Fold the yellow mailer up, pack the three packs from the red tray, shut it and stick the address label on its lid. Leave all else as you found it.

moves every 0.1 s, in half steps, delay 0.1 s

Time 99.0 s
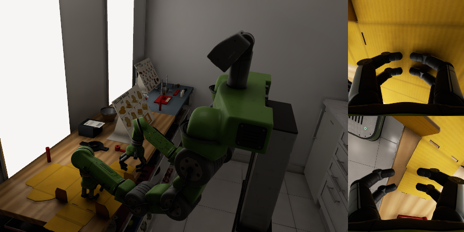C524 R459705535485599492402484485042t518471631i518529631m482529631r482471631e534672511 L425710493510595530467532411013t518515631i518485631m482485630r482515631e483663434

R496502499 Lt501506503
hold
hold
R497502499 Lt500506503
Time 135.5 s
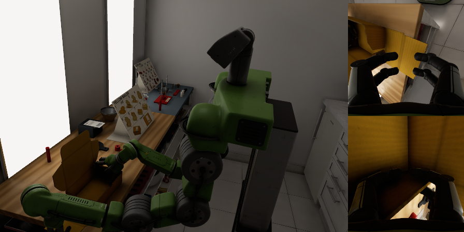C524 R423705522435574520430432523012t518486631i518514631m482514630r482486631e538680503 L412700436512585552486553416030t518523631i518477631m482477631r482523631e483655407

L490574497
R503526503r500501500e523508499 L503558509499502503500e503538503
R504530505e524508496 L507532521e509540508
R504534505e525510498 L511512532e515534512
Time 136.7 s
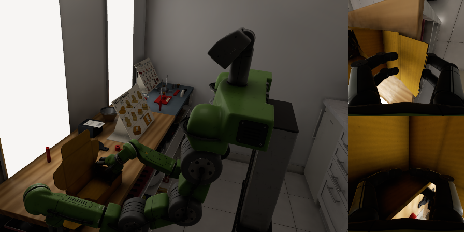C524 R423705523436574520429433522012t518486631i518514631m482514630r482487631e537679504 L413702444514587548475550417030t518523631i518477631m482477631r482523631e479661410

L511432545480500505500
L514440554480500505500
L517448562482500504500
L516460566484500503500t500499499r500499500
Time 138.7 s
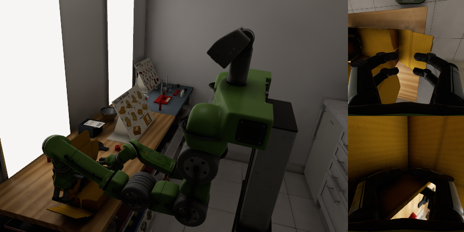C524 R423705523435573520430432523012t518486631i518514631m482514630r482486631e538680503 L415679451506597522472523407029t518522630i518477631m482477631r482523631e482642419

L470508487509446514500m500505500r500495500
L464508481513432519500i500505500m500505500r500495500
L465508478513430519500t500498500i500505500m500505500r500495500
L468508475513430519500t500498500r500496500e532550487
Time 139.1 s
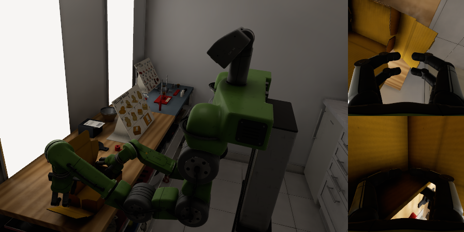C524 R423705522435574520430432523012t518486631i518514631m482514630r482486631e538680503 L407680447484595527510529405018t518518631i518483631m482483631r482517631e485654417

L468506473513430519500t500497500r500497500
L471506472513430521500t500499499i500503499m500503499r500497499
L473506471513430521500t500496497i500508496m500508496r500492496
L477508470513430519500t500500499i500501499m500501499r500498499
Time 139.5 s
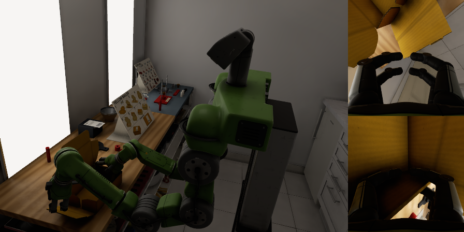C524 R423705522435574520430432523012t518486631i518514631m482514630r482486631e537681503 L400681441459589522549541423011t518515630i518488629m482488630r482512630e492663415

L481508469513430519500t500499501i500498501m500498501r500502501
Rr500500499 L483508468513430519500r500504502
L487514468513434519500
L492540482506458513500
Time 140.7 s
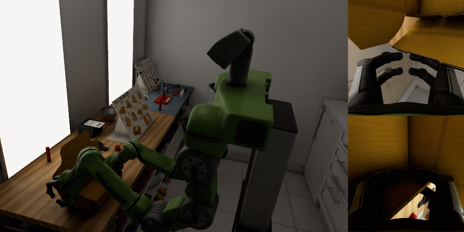C524 R423705523435574520430432523012t518486631i518514631m482514630r482487631e537681503 L402680454443581517577559476012t518514631i518486630m482486630r482514630e498669419

L522492571523500492500
Rr500499500 L519516561517504494500
L514534554513508495500
L513544544
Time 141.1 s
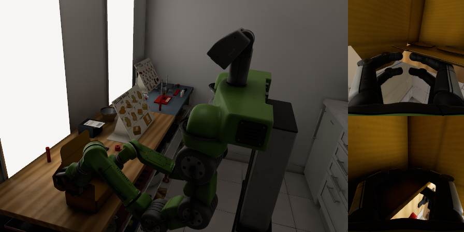C524 R423705522435573520430432523012t518486631i518514631m482514630r482486631e537681503 L406682467448580528579558481012t518514630i518486630m482486630r482514630e499670420

L511544539t500501501
L509546526
R504520505505500509500 L505546515
R505506509507500508500 L502544506496500501500t500503502
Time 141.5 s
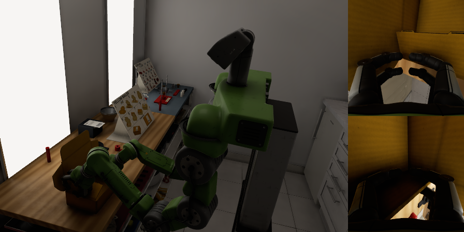C524 R423705523435573521430432522012t518486631i518514631m482514630r482486631e537681503 L408690473448580530579558481010t518512629i518486630m482486630r482514630e501672421

R506494513509498508500 L500544500493500504500
R505492515505498509500 L502548499499500504500t500503502
R505498515499498509500 L502546499506500504500r500502501
R505514509 L503546497510500503500r500502501
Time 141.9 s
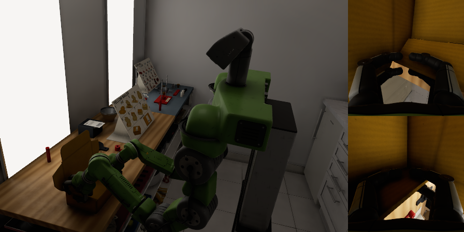C524 R424704525434572522431431521012t518486631i518514631m482514630r482486631e539681504 L407697473447579530578559481011t518513630i518486630m482486630r482513630e504675419

R503526503 L503544497509500501500t500504502
R503528501 L501536497
L500530500499500503500
R501526504502500506500 Lr500503502
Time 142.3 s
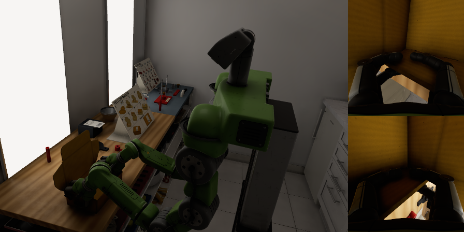C524 R424705525434573521431431522012t518486631i518514631m482514630r482486631e539681504 L408702473447578533578560484013t519515631i518486630m482486630r482513630e506676418

Rt500501500 Lt500502501
Lt500502501
Lr500505503
Lt500502501
R498524507 L495510491497500503500
R498524511 L491500486495500504500r500506503
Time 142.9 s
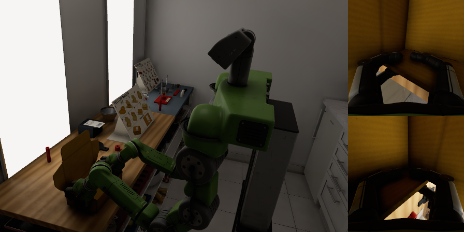C524 R424705525435573520430432522011t518487631i518514631m482514630r482486631e538681504 L408703473447578532578560483012t519514631i518486630m482486630r482512630e506676418

R498524513 L489498480493500504500
R499524515 L488496477491500505500
R499524515503496509500t500499500 L487496473489502506500t499500499r500500499
R500524517i500501500 L486498471491504505500r500497498
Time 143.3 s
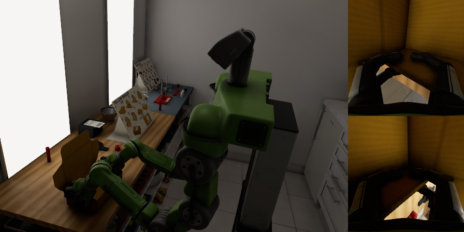C524 R424705525435573521430432523011t518487631i518514631m482514630r482486631e538681504 L408702472445579529578560483014t519516632i518486630m482486630r482517633e506676418

R502524518t500499499 L488500470t499499499
L488502472
R501524516 L492506488498508501500t499498499
R501524510i500501500 L496510501500508500500r500499500
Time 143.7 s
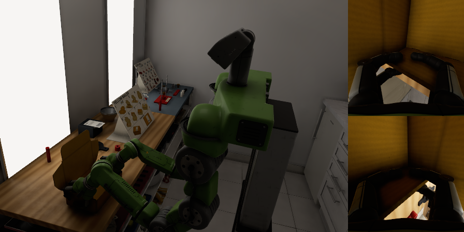C524 R424705525435573521431432523011t519486630i518513631m482514630r482486631e538681504 L407701471444578527578561484014t519516631i518486630m482486630r482515631e506676419

R501524508 L498520507502510499500t499497499
R498524507 L500526506502508499500
R499524509t500500501i500501500 L496524493
R500524513 L492518482496504501500
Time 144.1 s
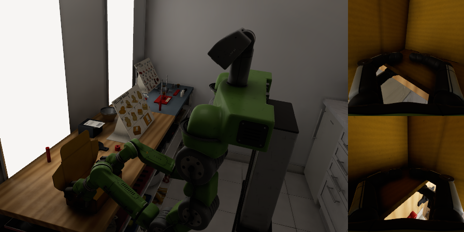C524 R424705525435573521430432523012t518486630i518514631m482514630r482486631e537681504 L407703472445578530577561484010t518512629i518486630m482486630r482513630e506676418

R501524516 L487514475491502503500
R502524518 L486512471487502505500t500503502r500502501
R503524520 L485510467486504507500t500504502
Ri500501500 L486508467484504508500r500501500
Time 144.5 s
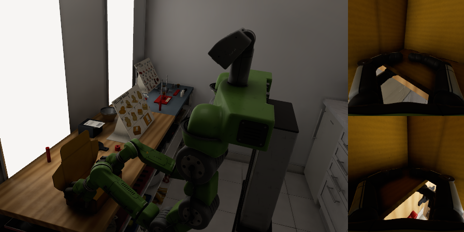C524 R424705525435573522431432523012t519486631i518514631m482514630r482486631e537681504 L407703471444579527577561482009t518511629i518486630m482486630r482514631e506676419

L488508470484506508500t500504502
L489508474486508507500t500504502
Lt499505503
hold
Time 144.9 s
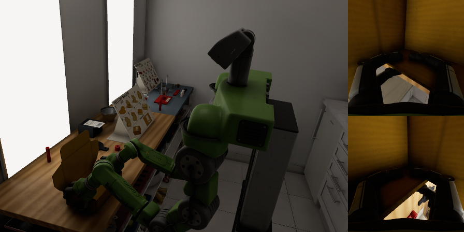C524 R424705525435573522431432523012t519486631i518514630m482514630r482486631e537681504 L407703470442579520576562479010t519512629i518486630m482486630r482514631e506676419

L490510476494510502500
hold
Lt500505503
Li500500501
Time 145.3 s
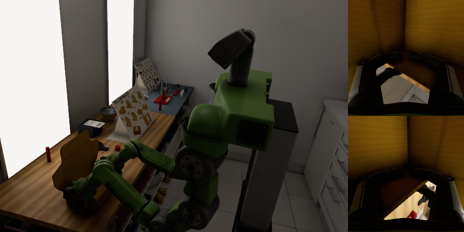C524 R424705525435573522431432523012t519486631i518514630m482514630r482486631e537681504 L407703470441579520576562478011t518513630i518486630m482486630r482514631e506676419

R499524517 L488504477t500506503
R498524513 L485496475
L485494475494508502500
Ri500501501 L488494477492508503500
L492502484490510508500
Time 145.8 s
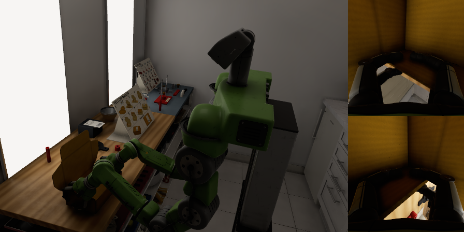C524 R424705525435573521431432523012t519486631i518514630m482514630r482486631e537680504 L406702469441578518575562477011t518515631i518487631m482486630r482514631e506676420

L496508489488510515500
L499512496487510517500
L502518499485508518500i500499500
L499530498481508513500t499503502
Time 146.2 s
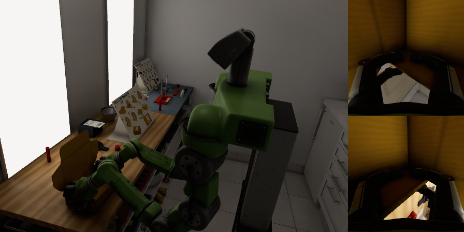C524 R424705525435573522431432523012t519486631i518514631m482514630r482486631e537680504 L406701469433573514568568472013t518515631i518486631m482486630r482514631e509677419

L496538495480506509500t500502501
L496538493485506505500
L497544491t500502501
L494550489
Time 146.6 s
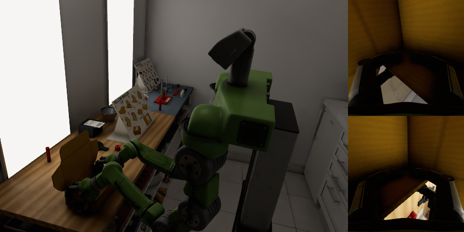C524 R424705525435573522431432523012t519486631i518514631m482514630r482486631e537680504 L406704470431571509565568465013t518514631i518486631m482486630r482514631e509677420

Rt499500500i500500501 L494554489
Ri500499500 L494556489
Ri500499500
Ri500500499 L494554487
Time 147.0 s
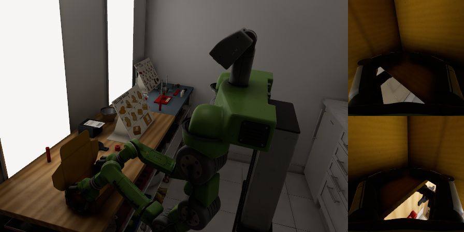C524 R424705525435573522431432523012t518486631i518514631m482514630r482486631e537680504 L407705471433574509567565464011t518513631i518486631m482486630r482514631e507676421

L495554485499500511500
L495546487509498508500
R498524511 L497538491520498504500t500505502
R496524506 L497530492527500504500
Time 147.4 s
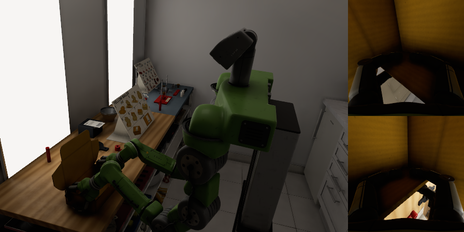C524 R424705525435573522431432524012t518486631i518514630m482514630r482486631e537680504 L407705471435575511568565467012t518514631i518486631m482486630r482514631e507677420

R493524498 L498522494527502505500
L496520495520504508500t500498499
Rt501501500 Lt500497498
Lt500497498
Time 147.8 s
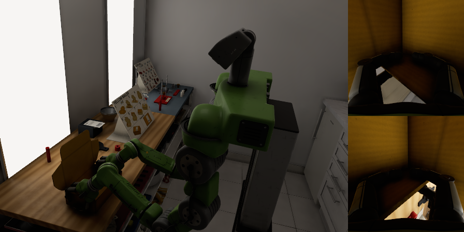C524 R424705525435573520430432523012t518486631i518514630m482514630r482486631e537681504 L407705472437575521571566477015t518517632i518486631m482486630r482514631e508677418

Lt500498499
L497522492504504507500
R498524507504500507500 L495514498506506494500
R499524511504502507500 L491504503509508484500
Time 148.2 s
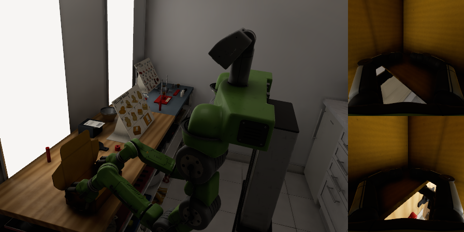C524 R424705525435573520430432522011t519487631i518514630m482514630r482486631e537681504 L407705472437575521571566477013t518514631i518486631m482486630r482514631e508677419

R498524513t500499500 L489500498514508487500
R500524513 L489500487514504493500
R501524515 L494500481506502500500
R501524516 L490496478498502505500
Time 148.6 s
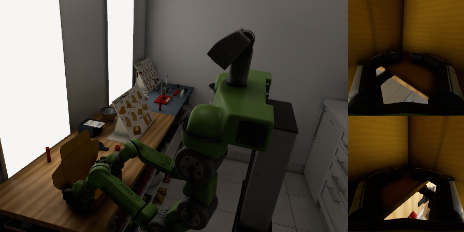C524 R424705525435573521430432523012t519486631i518514630m482514630r482486631e537681504 L406706472446579528577560480012t518514631i518486631m482486630r482514631e505676419

R502524518t500500499 L489494474491504505500i500500499
L488494472489506504500
L488494472491508503500
R503524520i500500501 L487494475493508504500
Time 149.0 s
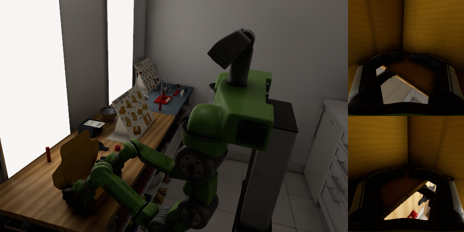C524 R424705526436573522431432524012t519486630i518514630m482514630r482486631e537680504 L406705470442579521576561478012t518514631i518486631m482486630r482514631e505676419

hold
L490498476t500499500
R505524520
Rt500500501
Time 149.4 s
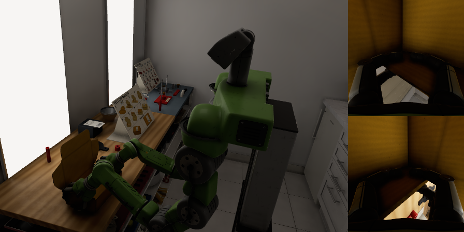C524 R424705526436573522431432524012t519486630i518514631m482514630r482486631e537680504 L406704470441579518575562475012t518514631i518486630m482486630r482514631e505676420

hold
R503524514503496509500 L490498484498510507500
R501524508503498509500 L492498490493512515500
L494500496489512518500
Rt499500500 L496502501487512519500t500498499
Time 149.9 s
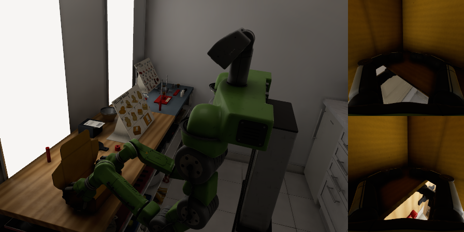C524 R424705526436573523431432524012t519486631i518514631m482514630r482486631e537680504 L405704470436576515570565472013t519515631i518486630m482486630r482514631e507677419

L495512498484510516500
L496524493482506510500
Rt500500499 L495534491
Ri500500499 L495542491493504504500
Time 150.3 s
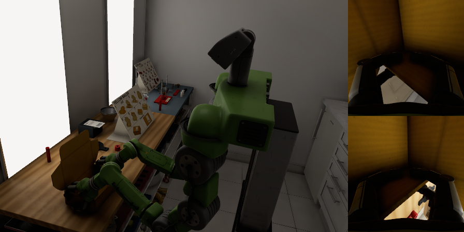C524 R424705525436573522431432524012t518486631i518514631m482514630r482486631e537680504 L405704471431572511565568464011t519513630i518486630m482486630r482514631e508677420

L493548492
L492550490
L492550490t499502500
L492550490t499503501
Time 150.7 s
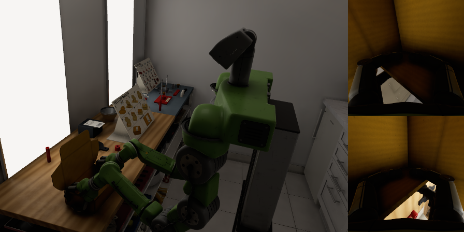C524 R424705525436573522431432525012t518486630i518514631m482514630r482486631e537680504 L405706471433574510566565462009t519511630i518486630m482486630r482514631e507676421

hold
L492548488501502510500t500504502
L495542491509500508500
R499524509 L496534493519500506500t500505502
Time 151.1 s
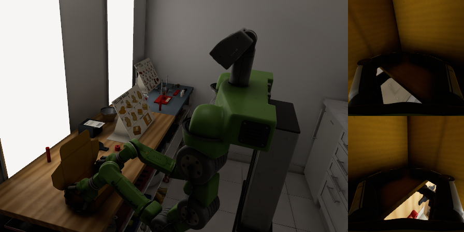C524 R424705525436573523431432525012t518486630i518514631m482514630r482486631e537680504 L405706471434574511566564462010t518512629i518486630m482486630r482514631e507676421

R497524503 L494524496527500504500
R496524499t501500501 L495516498527502504500
L493516498520504508500t500499500
R496524501 L495516498t500498499
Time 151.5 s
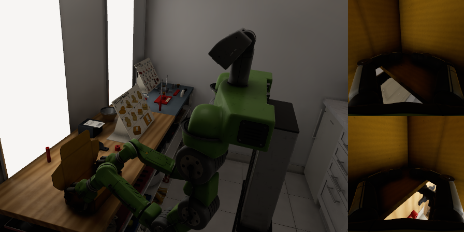C524 R424705525436573522431432524012t519486631i518514630m482514630r482486631e537680504 L406706472438575521570566473015t518516631i518486630m482486630r482514631e508677419

L494518496505504509500
hold
hold
R497518503508500506500t500500499 L496514493499504509500
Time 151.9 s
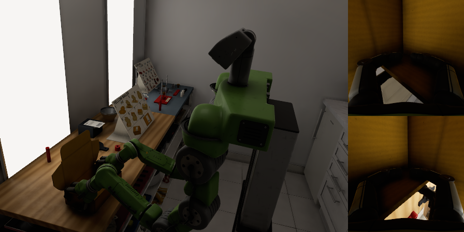C524 R424705525435573521431432524012t519486631i518514630m482514630r482486631e537680504 L406705472436574522569567475013t518515630i518486630m482486630r482514631e508677418

R497508503516498503500 L495504491493502511500
R494492500 L496490495
R494478494503500509500 L499476503504504505500
R496450493494500506500 L499450504509504497500
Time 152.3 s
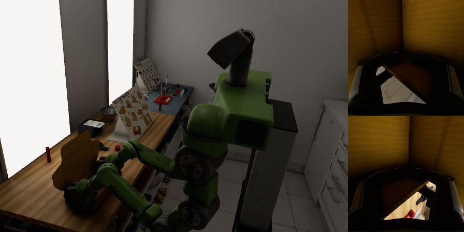C524 R423705525436573524429432520012t519486630i518514630m482514630r482486631e537680503 L405704471435573519568568472013t518515630i518486630m482486630r482514631e509677418

R501422496490500497500t499500500 L501422504505502490500
R506408504491500486500 L501408496499498484500
R506414513492500477500 L495414487492494477500
R516430516500488475500 L502430476487504479500
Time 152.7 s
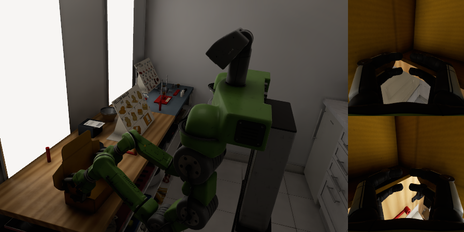C524 R423689525439577520427436524012t518486630i518514630m482514630r482486631e527676505 L405689471441578521573563473013t518514630i518486630m482486630r482514631e500672423

R534446514510470480500 L519446468480526490500
R558462514521452482500 L538464455472546497500
R575474515530440481500 L549474445466560501500
R581484515531434479500 L553484440463568502500
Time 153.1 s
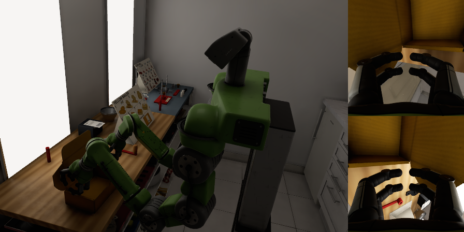C524 R431680528447583514416446499012t518486630i518514630m482514630r482486631e527673507 L409679464450584520568552449013t518514630i518486630m482486630r482514631e499668421

R579490515532432476500 L551488440463570502500
R575492517532432476500 L550492443460570501500
R575492517533432478500 L550492443460568501500
R577490516533432478500 L552490442460568501500
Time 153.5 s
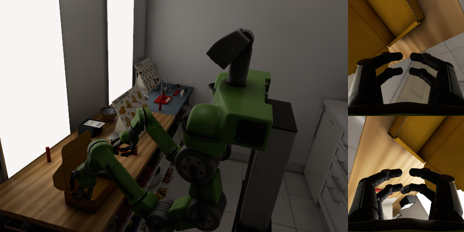C524 R447678531453588510422464449012t518486630i518514630m482514630r482486631e535671508 L420677452458589520532535412013t518514630i518486630m482486630r482514631e506665416

R579490515532432476500 L551488440462570500500
R579490515532432476500 L551488440462570500500
R577490516533432478500 L552490442460570501500
R559492512524448483500 L540494457469552502500
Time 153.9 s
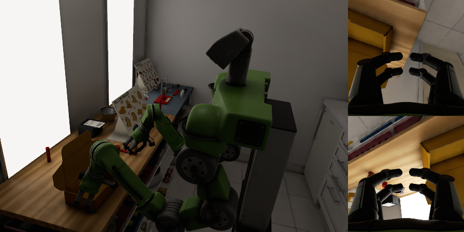C524 R463676534462592510452490413012t518486630i518514630m482514630r482486631e544666506 L431675440465592515485510402013t518514630i518486630m482486630r482514631e514660411

R529496505511474490500 L520498478485526499500
L504500494
hold
R500500500
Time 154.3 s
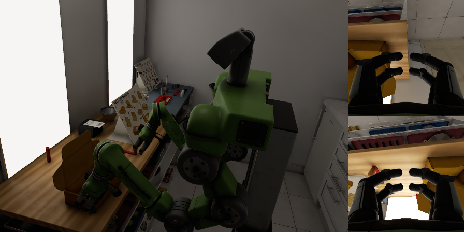C524 R469675535465593511468500405012t518486630i518514630m482514630r482486631e546664506 L434674436467594512467500406013t518514630i518486630m482486630r482514631e516658411

hold
hold
R508498499 L505498496
R508498499
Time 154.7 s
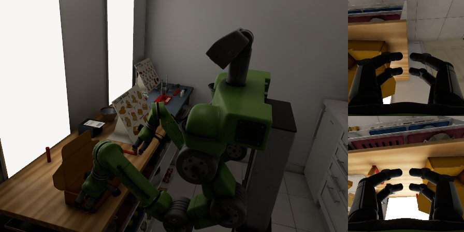C524 R469675535466593511468500405012t518486630i518514630m482514630r482486631e547664505 L434674436467594511467500405013t518514630i518486630m482486630r482514631e516658411

hold
L502500499
hold
hold
Lt500501502i500499502m500498502r500501502
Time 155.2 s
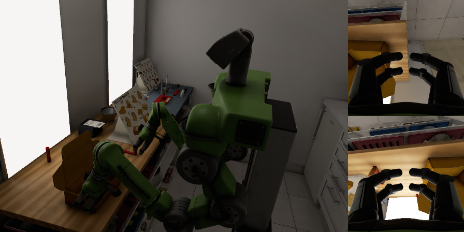C524 R469675535466593511468500405012t518486630i518514630m482514630r482486631e547664505 L435674436468594511468500405013t518514630i518486630m482486631r482514631e517658411

Lt500512511i500488511m500487511r500512511
Lt500531517i500466518m500466518r500534518
Lt501549514i500454515m500454515r500546514
Lt501545506i500457506m500458506r500542506
Lt500528499i500470498m500470498r500530498
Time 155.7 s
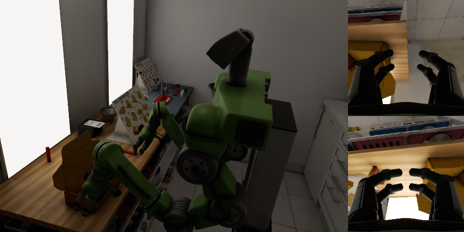C524 R469675535466593511468500405012t518486630i518514630m482514630r482486631e547664505 L435674436468594511468500405089t518554649i518448649m482448649r482552649e517658411

Lt500513497i500484497
hold
hold
Rt500500501i500500501m500501501 Li500499500
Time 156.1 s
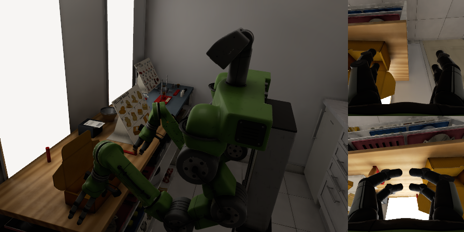C524 R469675535466593511468500405012t518486630i518514630m482514630r482486631e547664505 L435674436468594511468500405126t518574646i518427646m482427647r482573647e517658411

Rt500493507i500507507m500507507r500493506
Rt500478515i500525516m500525516r500475516
Rt500457517i500541517m500541517r500459517
Rt500451510i500547510m500547510r500453510
